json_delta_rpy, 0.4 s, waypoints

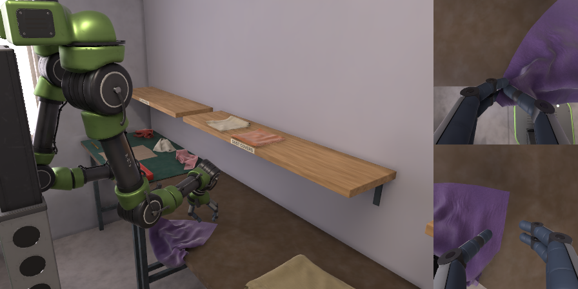R 512 1 867, 34 3 -94, 77 -59 26, 45, tips 0 -31 146, 12 30 147, -12 30 146. L 368 205 838, 39 15 -91, -11 -97 -21, 0, tips 0 5 143, 12 -4 145, -12 -8 145. Base. Camera -127 -1029 1607, 53 78 -33, 83 -56 0

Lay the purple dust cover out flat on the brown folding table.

{"right": {"position": {"x": 41.4, "y": 51.9, "z": -9.5}, "rotation": {"roll": 2.8, "pitch": 6.1, "yaw": -4.9}, "grip": 0.36, "thumb": {"thumb_x": 0.0, "thumb_y": -0.6, "thumb_z": -0.5}, "index": {"index_x": 0.0, "index_y": 0.0, "index_z": -0.5}, "middle": {"middle_x": 0.0, "middle_y": 0.5, "middle_z": -0.3}}, "left": {"position": {"x": 0.2, "y": 0.3, "z": -0.3}, "thumb": {"thumb_x": 0.0, "thumb_y": -2.4, "thumb_z": -1.0}, "index": {"index_x": 0.0, "index_y": 1.6, "index_z": -0.6}, "middle": {"middle_x": 0.0, "middle_y": 2.4, "middle_z": -1.0}}}
